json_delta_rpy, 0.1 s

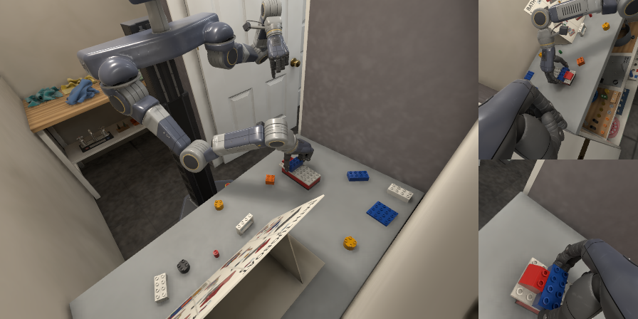R 530 121 49, -1 0 -100, 10 100 0, 61, tips 15 4 124, 24 80 125, 7 80 124, -10 42 56, -22 41 51. L 282 302 260, 1 0 -100, -77 64 0, 0, tips 21 -44 80, 17 -48 125, 6 -43 75, -10 -41 66, -23 -38 59. Base. Camera 876 -396 651, -59 44 -67, 69 72 -13

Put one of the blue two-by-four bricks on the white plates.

{"right": {"grip": 0.69, "thumb": {"thumb_x": 0.0, "thumb_y": -1.6, "thumb_z": -0.1}, "index": {"index_x": 0.0, "index_y": 1.7, "index_z": 0.0}, "middle": {"middle_x": 0.1, "middle_y": 1.7, "middle_z": 0.0}}}
